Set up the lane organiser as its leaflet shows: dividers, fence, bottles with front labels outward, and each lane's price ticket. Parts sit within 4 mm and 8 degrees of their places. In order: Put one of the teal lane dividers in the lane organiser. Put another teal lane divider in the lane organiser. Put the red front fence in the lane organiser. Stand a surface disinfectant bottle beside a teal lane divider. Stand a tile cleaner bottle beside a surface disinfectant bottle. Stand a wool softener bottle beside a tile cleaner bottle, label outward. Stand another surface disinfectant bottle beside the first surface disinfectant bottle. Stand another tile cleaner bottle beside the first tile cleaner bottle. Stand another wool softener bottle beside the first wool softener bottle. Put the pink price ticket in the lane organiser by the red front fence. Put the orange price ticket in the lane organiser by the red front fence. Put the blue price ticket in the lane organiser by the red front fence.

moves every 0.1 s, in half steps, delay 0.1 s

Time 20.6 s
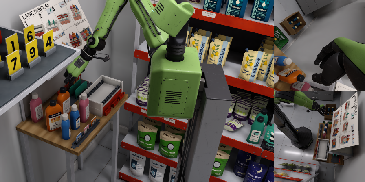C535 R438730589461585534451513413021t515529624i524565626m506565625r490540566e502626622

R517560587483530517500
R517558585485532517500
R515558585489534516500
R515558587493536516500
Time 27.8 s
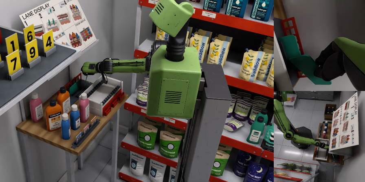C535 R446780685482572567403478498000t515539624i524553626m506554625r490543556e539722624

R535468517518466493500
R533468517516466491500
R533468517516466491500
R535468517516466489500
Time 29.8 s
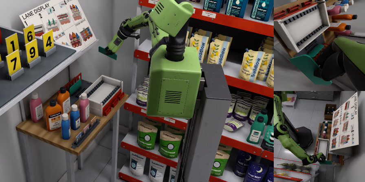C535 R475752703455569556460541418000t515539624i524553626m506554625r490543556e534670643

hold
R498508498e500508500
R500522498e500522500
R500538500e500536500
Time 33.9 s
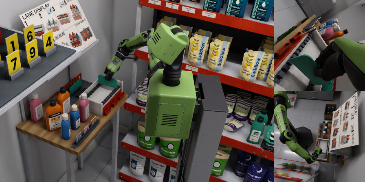C535 R477781675463592514460498408000t515539624i524553626m506554625r490543556e535697643

R492512500506502500500
R494512500506502500500
R496508500
R498502498502500500500
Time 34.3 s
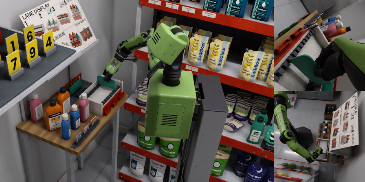C535 R475783675463591519458502409000t515539624i524553626m506554625r490543556e534697643

R500500500
hold
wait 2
R500504498
R500510496502502498500
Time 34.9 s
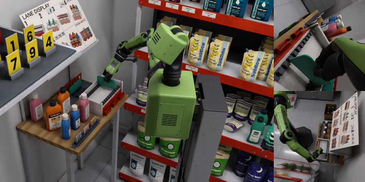C535 R475784675463591519458502409000t515539624i524553626m506554625r490543556e534697643

R498512496504502498500
R498510498506500498500
R500510500506500498500
R502510502506500498500
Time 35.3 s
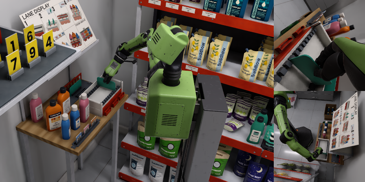C535 R475786675464591522458505409000t515539624i524553626m506554625r490543556e534697643

R504510504506500498500
R504510504506500498500
R502510502506500496500
R500510500506500498500
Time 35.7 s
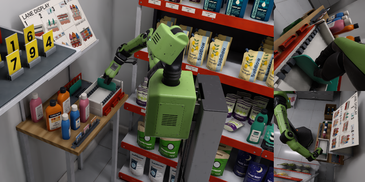C535 R476789676465590526458510410000t516539624i524554626m506553625r490543556e534697643

hold
hold
hold
Rt501510497i499495499m499497499
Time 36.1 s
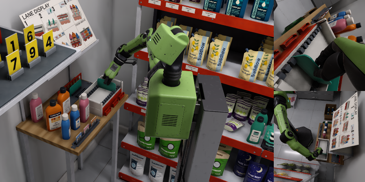C535 R476789676466590528458512410000t515539624i524554626m506553625r490543556e533696643

Rt500503499i500498500m500499500
R500504500t500499500i500501500m500501500
Rt500498500i500502500m500502500
Rt500497500i500506501m500504500
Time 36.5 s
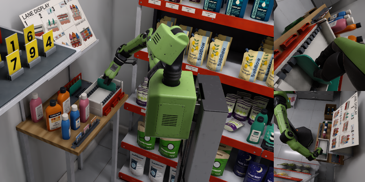C535 R476789676466590528458512410002t515537625i524555627m506554625r490543556e533696643

Rt500496500i500506500m500505500
Rt500495500i500509500m500506500r500498504
Ri499505499m500505500r500499505
Ri499501499r500499505
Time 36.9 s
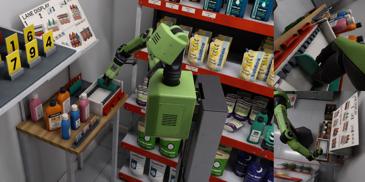C535 R476790676466590528458512410012t515533625i524561627m506559625r490542557e534697643

Rr500499506
R500498500r500499505
R502484500494496498500
R502468500490494498500
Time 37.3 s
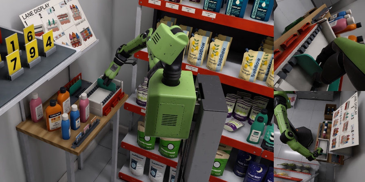C535 R476789676466590527458511410016t515531624i523563626m506562625r490540565e534697643

R502462500488494498500r500500501
R502468500490496498500
R500480500494496500500
R500492498498498500500
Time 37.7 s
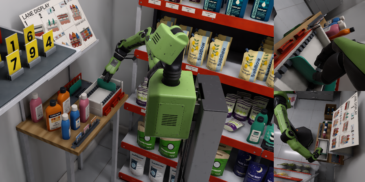C535 R476783676466592519462505408016t515531624i523563626m506562625r490540566e532695643

hold
hold
R482492507504508512500t500497500i500502500m500503501
R461486517507514524500
R445488522509522532500t500498500m500502500
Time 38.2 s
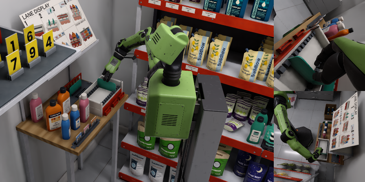C535 R476782676466592519462505408016t515531624i523563626m506562625r490540566e532695643

R439494524511530538500
R437500522511536538500
R439504520511538536500
R441510516509540534500
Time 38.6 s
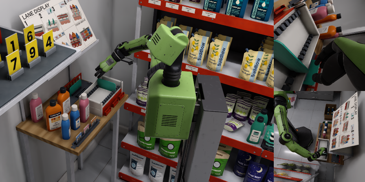C535 R462780682448578534443498418021t515529624i523565626m506565625r490540566e540702643

R443514514507544532500
R445516514505546528500
R448516512503548524500
R448516510499550520500
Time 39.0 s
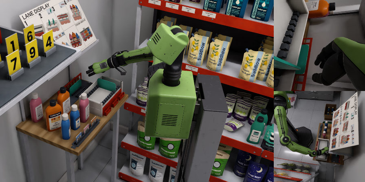C535 R450781686446564555422487439021t515529624i523565626m506565625r490540566e546716640

R450514508495552518500
R452512506493552514500
R452512504490552508500
R456512502486552503500
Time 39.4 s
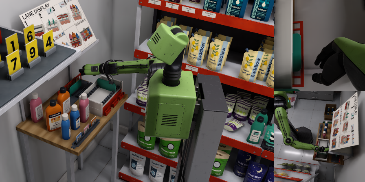C535 R441784689462560570408475471021t515529624i523565626m506565625r490540566e543733634

R456510502484552501500
R460508500480550497500
R464508497476548493500
R468510495474544489500
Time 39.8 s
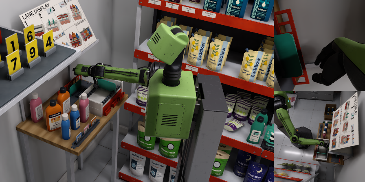C535 R433787689488569572404473510021t515529624i523565626m506565625r490540566e529746625

R474514493472540487500
R482522493474530489500
R490524494480520491500
R498516496
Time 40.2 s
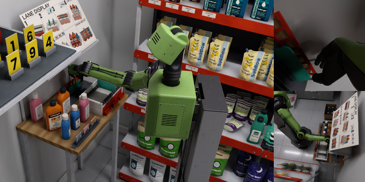C535 R428791687513581557410486540021t515529624i523565626m506565625r490540566e510747618

R500506498496502498500
hold
hold
R500514494500498502500
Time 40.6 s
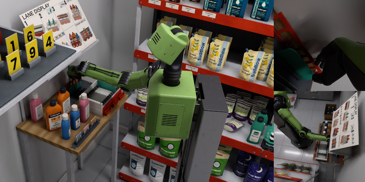C535 R428793686517583552411490545021t515529624i523565626m506565625r490540566e506746616

R498528490498498504500
R500536492496498504500
R500530498
R498520498
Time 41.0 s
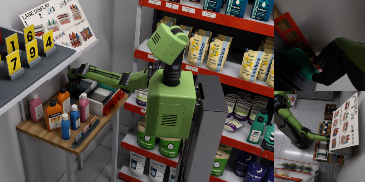C535 R428798685515584551411489544021t515529624i523565626m506565625r490540566e506747615

hold
R500500500500500500500
hold
hold
hold
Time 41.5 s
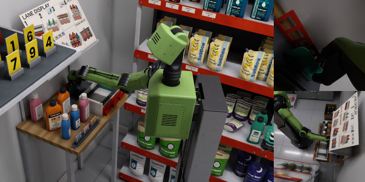C535 R428800685515585551411489544021t515529624i523565626m506565625r490540566e505747615

Rt500506500i500494500m500495500
hold
Rt500506500i500493499m500495500
Rt500505500i500493500m500495500
Rt500505500i500494500m500495500
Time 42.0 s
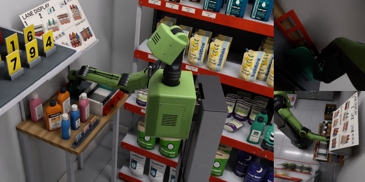C535 R428800685515585551411489544011t515534625i523559626m506560625r490540566e505747615

Rt500505500i500494500m500495500
Rt500505500i500497499m500495500
Rt500502499i500497499m500499500
Rt501507497i499495498m500498498r500500499
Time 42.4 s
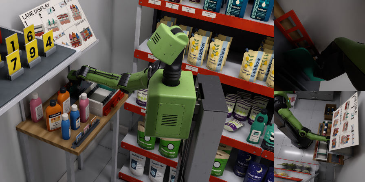C535 R428800685515585551411489544001t515538625i524553626m506555626r490540566e505747615

Rt501512495i498493497m500496497r500500497
Rt501515495i498492497m500495497
Rr500500497
Rr500500497
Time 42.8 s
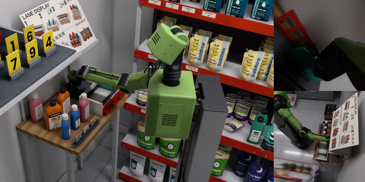C535 R428800685515585551411489544000t515539624i524553626m507554625r490541564e505747615

Rt501513495
Rr500500497
hold
Rr500501497
R500488498
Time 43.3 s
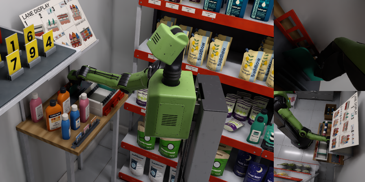C535 R428800685515585551411489544000t515539624i525553626m507554625r490541559e505747615

R500470498502502500500
R502454500508500502500t502513496r500501498
R504450500512492506500
R510454498518486513500
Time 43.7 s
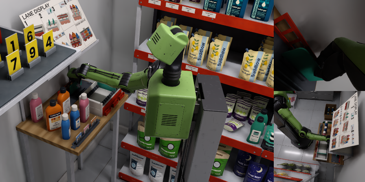C535 R428795685514584553411488544000t515539624i525552626m507554625r490542557e507747616

R512460496519478515500
R514466495519472517500
R510474492517468517500
R510478490515466515500
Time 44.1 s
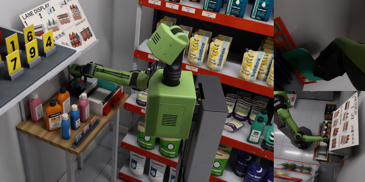C535 R429786685498576564408474528000t515539625i525552626m507555625r490542556e522748622

R510480490512466512500
R510480490510464512500
R510482488508462510500
R513480486506462508500
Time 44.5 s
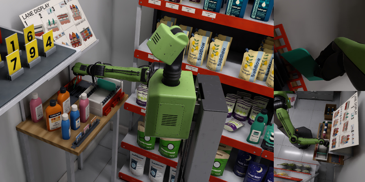C535 R430781683474569568407463501000t515539625i525552626m507555625r490542556e534742628

R515480485502462506500
R517480483500460504500
R521480483500460502500
R521478483498462500500
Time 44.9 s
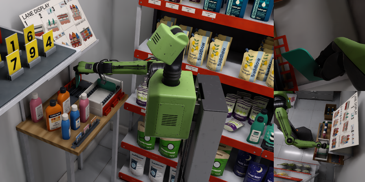C535 R432777680452565559413459474000t515539625i525552626m507555625r490542556e541732634

R523478481496462498500
R527480479496462496500
R531480477496462492500
R533482475496462490500
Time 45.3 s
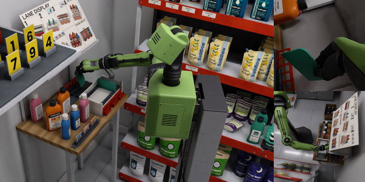C535 R436773676440566544421459454000t515539625i525552626m507555625r490542556e544721639

R537486475496462490500
R539490473496464488500
R543492472497464486500
R545494472497464486500
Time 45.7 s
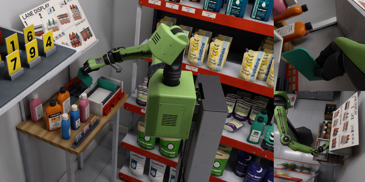C535 R443770670435572525434462435000t515539625i525552626m507555625r490542556e543711641

R547496470497464484500
R551500470499464482500
R553506468499466482500t503513495i497492497r500501500
R551518470501470482500
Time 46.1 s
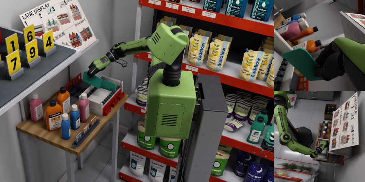C535 R454770663440580505451468419000t515539625i525552626m507555625r490542556e540703643

R547534474505476482500
R535544479509486486500
R518546491512496494500
R508534496512500498500
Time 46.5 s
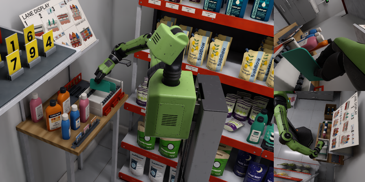C535 R464777657450586497462475411000t516539624i524553626m507554625r490543556e538699643

R504516500
R500504500
hold
hold
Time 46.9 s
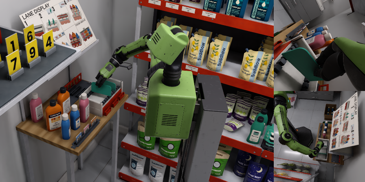C535 R465781657450587502462480409000t516539624i524553626m507554625r490543556e538700643

R494500500500504500500
R488502498502506500500
R486504497502506500500
R488504498504506500500
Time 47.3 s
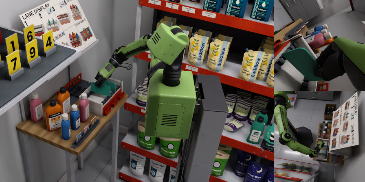C535 R464781657450587504460481410000t516539624i524553626m507554625r490543556e538700643

R490506498504506500500
R490506498504506500500
R492506498504506500500
R494508496504504500500
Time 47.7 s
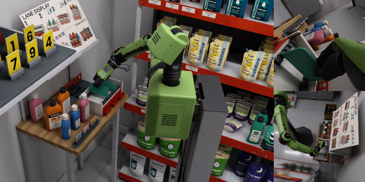C535 R461783657450587507457483411000t516539624i524553626m507554625r490543556e538700643

hold
hold
hold
R500504498502500500500
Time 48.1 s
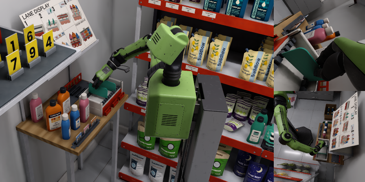C535 R460784656451586510455485412000t516539624i524553626m507554625r490543556e539700643

R498508496506500498500
R498508496506500498500
R498508496506500498500
R500508496506500498500
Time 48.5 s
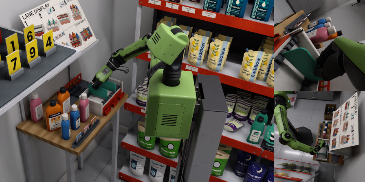C535 R460785656451586513455487412000t516539624i524553626m507554625r490543556e538700643

R500508496
R500508498506500500500
R500508498506500498500
R500508498506500498500
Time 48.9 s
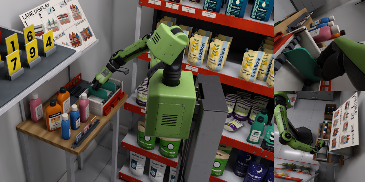C535 R460787656452586516455492411000t516539624i524553626m507554625r490543556e538699643

R500508498506500498500
R500508498506500498500
R500506498506500498500
R500504498
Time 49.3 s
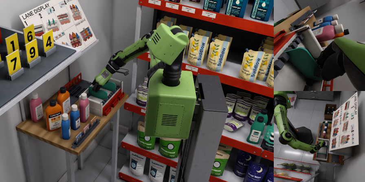C535 R460789655453586520455496411000t516539624i524553626m507554625r490543556e537699643

hold
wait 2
Rt501507498i499496499m499498499
Rt501500500i500499500m500500501
Rt500498500i500501500m500502500
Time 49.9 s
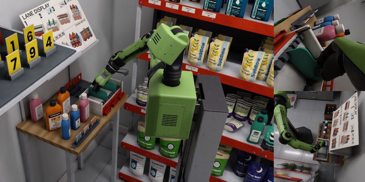C535 R460789655453586521455497411000t515539624i524553626m507554625r490543556e537698643

Rt500497500i500503500m501503500
Rt500497500i500505500m500504500
Rt500494500i500509499m500506500r500499502
Rt500496500r500499505
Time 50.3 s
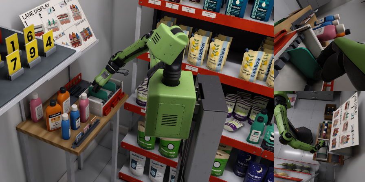C535 R460790655453586521455497411006t515536624i524556626m507558625r490543556e537699643

Ri500504500r500499505
Rt500499500i500501500r500499505
Rr500499505
R500492500496498500500r500499504
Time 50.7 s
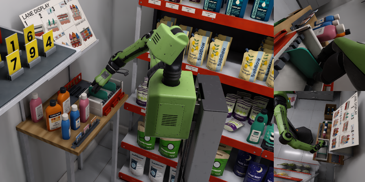C535 R460789655453586521455497411016t515532624i524563626m507562625r490542561e537699643

R502476502490494500500r500499503
R502464502486490497500
R502464500488488498500
R502474500492492498500
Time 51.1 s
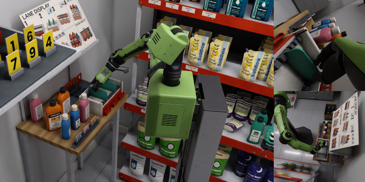C535 R461786656453587514458492409016t515531624i524563625m507562625r490540566e536697643

R500486498
R500496498498500500500
hold
hold
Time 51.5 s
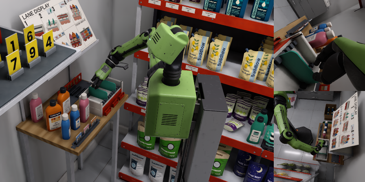C535 R461782655454588508462489408016t515531624i524563625m507562625r490540566e535696643

R484492511502510510500t500497500i500502500m499503500
R465488525503522520500
R455490532503534526500t500498500
R451494534503542530500
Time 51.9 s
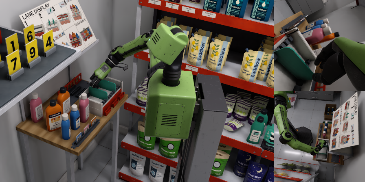C535 R457781658449585513456487411020t515529624i524564625m506564625r490540566e537699643

R449500534503546530500
R449504532501546528500
R451506530499548524500
R453508530497550522500
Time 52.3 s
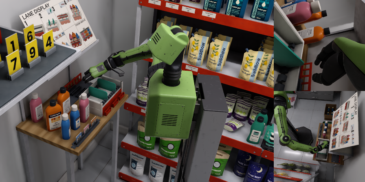C535 R446780666440573532434476429021t515529624i524564625m506565625r490540566e545711641

R453508530495550520500
R453510528493552518500
R455512528493552514500
R455514528492552510500
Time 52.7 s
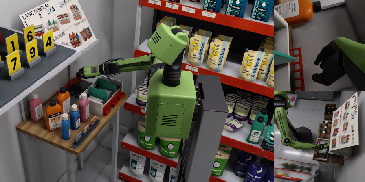C535 R437781673445567550417464457021t515529624i524564625m506565625r490540566e545728636

R453514530490554506500
R451518530488554502500
R451520528488552496500
R453520528484550487500
